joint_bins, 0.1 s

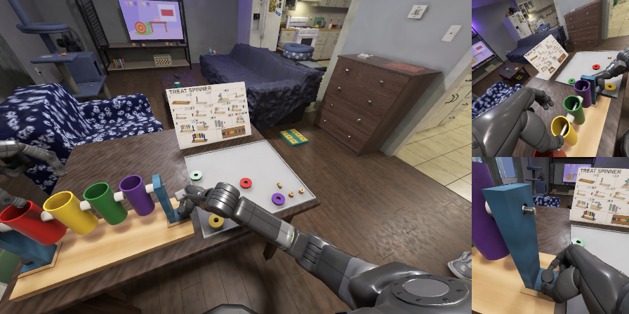R joints 30 19 -41 115 18 -73 67, 468 10 57, 4 55 -83, 100 -7 0, 13, tips 15 27 124, 15 65 125, 7 46 62, -10 43 56, -22 42 51. L joints 75 64 -42 106 98 -80 9, 466 254 293, -10 -22 -97, -82 57 -5, 60, tips 15 -9 125, 24 -84 126, 6 -85 126, -10 -40 66, -22 -39 60. Torso joints 234. Base. Head -21 37. Camera 120 -30 579, 69 -29 -67, -36 -93 4

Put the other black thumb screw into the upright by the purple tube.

128 128 128 128 128 128 128 36 129 127 128 128 130 128 128 128 128 128 128 128 128 128 128 128 128 128 128 128 128 128 161 128 128 128 128 128 128 128 128 128 128 128 128 128 128 128 128 128 128 128 128 128
